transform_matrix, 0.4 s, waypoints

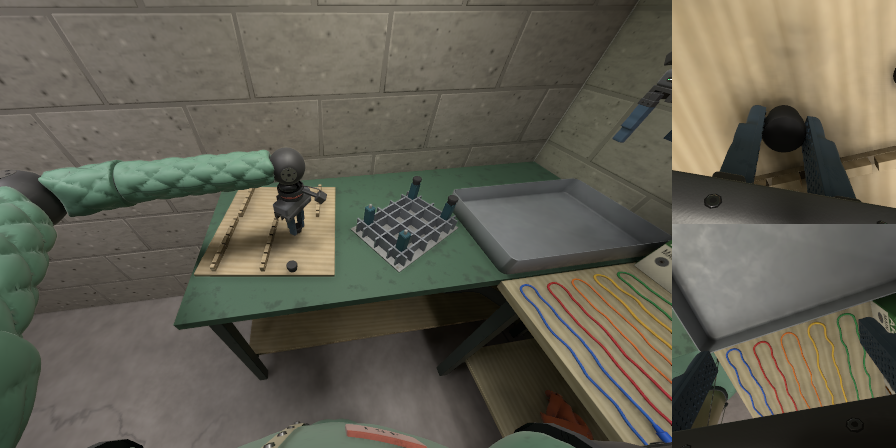R 624 -714 350, 0 0 -100, 0 -100 0, 110. L 645 99 68, 0 0 -100, -86 51 1, 29. Base. Head -2 43. Camera 143 -6 562, 72 -2 -69, -3 -100 0
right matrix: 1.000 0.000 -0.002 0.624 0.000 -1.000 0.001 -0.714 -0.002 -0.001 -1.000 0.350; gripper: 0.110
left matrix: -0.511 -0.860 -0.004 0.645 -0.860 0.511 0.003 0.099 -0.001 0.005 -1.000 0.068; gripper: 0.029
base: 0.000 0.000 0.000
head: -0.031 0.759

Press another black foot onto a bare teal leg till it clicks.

right matrix: 1.000 0.000 -0.002 0.624 0.000 -1.000 0.000 -0.714 -0.002 0.000 -1.000 0.350
left matrix: -0.579 -0.816 -0.003 0.610 -0.816 0.579 -0.001 -0.049 0.002 0.002 -1.000 0.127; gripper: 0.000
